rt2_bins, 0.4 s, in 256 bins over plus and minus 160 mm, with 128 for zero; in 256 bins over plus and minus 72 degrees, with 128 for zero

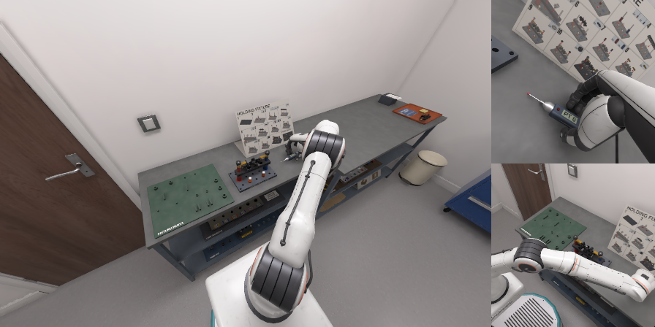R 579 -547 24, 0 1 -100, 100 5 0, 44, tips 21 34 177, 34 99 178, 9 99 178, -14 57 94, -31 56 84. Base. Head -28 45. Camera 14 115 745, 63 -34 -70, -47 -88 0

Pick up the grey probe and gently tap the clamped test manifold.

0 128 128 128 128 128 128 194 128 133 128 128 123 128 128 124 128 128 128 128 128 128 128 128 128 128 128 128
